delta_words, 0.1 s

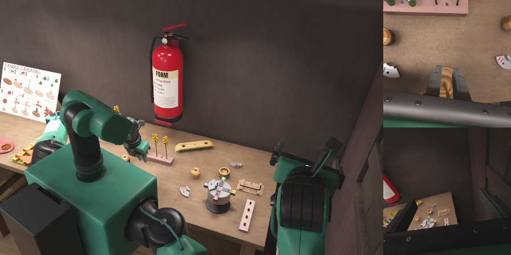R 266 445 529, 37 25 89, 92 7 -40, 110. L -192 943 1079, 21 95 22, 86 -7 -51, 19. Base. Camera 1085, 2 58 82, 100 -3 0

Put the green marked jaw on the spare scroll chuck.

R right 0 tipaway 0 L left 31 down 10 away 11 tipnear 4 ccw 16 tipright 1 B500500500
